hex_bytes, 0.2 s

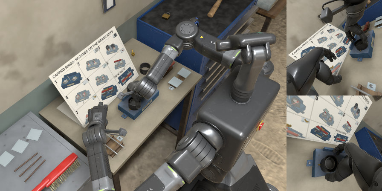R -38 1071 823, 0 100 0, -36 0 93, 75, tips 15 2 124, 24 92 125, 6 92 125, -10 41 66, -21 39 59. L -165 1035 694, -2 91 41, 5 42 -91, 55, tips 15 -12 124, 24 -82 126, 6 -81 125, -10 -40 66, -21 -39 59. Base. Camera 1157, 0 78 62, 100 0 0

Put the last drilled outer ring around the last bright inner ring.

7119106F97F58157E13578008008008008008008008008008008008008008008007FE8047FF8008008006CC800800800800800800800800800800800800800800800800800800
